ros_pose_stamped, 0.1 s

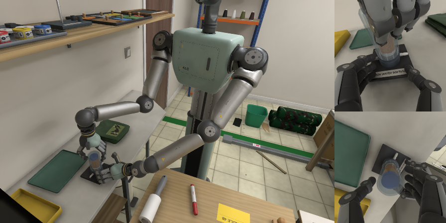R 590 -271 120, 0 0 -100, -72 69 0, 67, tips 0 -43 145, 23 40 147, 0 41 147, -23 41 146. L 576 -223 35, 22 -85 -47, -97 -14 -21, 66, tips 0 43 145, 23 -41 146, 0 -41 146, -23 -41 147. Base. Camera 937 374 827, -70 -46 -54, -58 82 6
right_pose: {position: {x: 0.5904, y: -0.2713, z: 0.1197}, orientation: {x: 0.391, y: -0.921, z: -0.001, w: 0.002}}
right_gripper: {position: 0.0665}
right_thumb: {thumb_x: 0.0000, thumb_y: -0.0427, thumb_z: 0.1448}
right_index: {index_x: 0.0230, index_y: 0.0404, index_z: 0.1466}
right_middle: {middle_x: 0.0000, middle_y: 0.0415, middle_z: 0.1468}
right_ring: {ring_x: -0.0230, ring_y: 0.0411, ring_z: 0.1463}
left_pose: {position: {x: 0.5762, y: -0.2231, z: 0.0350}, orientation: {x: 0.611, y: -0.602, z: 0.442, w: 0.263}}
left_gripper: {position: 0.0660}
left_thumb: {thumb_x: 0.0000, thumb_y: 0.0427, thumb_z: 0.1450}
left_index: {index_x: 0.0230, index_y: -0.0410, index_z: 0.1462}
left_middle: {middle_x: 0.0000, middle_y: -0.0410, middle_z: 0.1462}
left_ring: {ring_x: -0.0230, ring_y: -0.0413, ring_z: 0.1465}
base: {forward: 0.0000, left: 0.0000, turn_left: 0.000}

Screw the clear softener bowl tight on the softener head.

right_pose: {position: {x: 0.5903, y: -0.2722, z: 0.1195}, orientation: {x: 0.591, y: -0.807, z: -0.001, w: 0.003}}
right_gripper: {position: 0.0663}
right_thumb: {thumb_x: 0.0000, thumb_y: -0.0426, thumb_z: 0.1449}
right_index: {index_x: 0.0230, index_y: 0.0415, index_z: 0.1465}
right_middle: {middle_x: 0.0000, middle_y: 0.0411, middle_z: 0.1468}
right_ring: {ring_x: -0.0230, ring_y: 0.0407, ring_z: 0.1463}
left_pose: {position: {x: 0.5758, y: -0.2226, z: 0.0325}, orientation: {x: 0.613, y: -0.601, z: 0.440, w: 0.263}}
left_gripper: {position: 0.0673}
left_thumb: {thumb_x: 0.0000, thumb_y: 0.0436, thumb_z: 0.1445}
left_index: {index_x: 0.0230, index_y: -0.0406, index_z: 0.1465}
left_middle: {middle_x: 0.0000, middle_y: -0.0406, middle_z: 0.1465}
left_ring: {ring_x: -0.0230, ring_y: -0.0424, ring_z: 0.1468}
base: {forward: 0.0000, left: 0.0001, turn_left: 0.000}
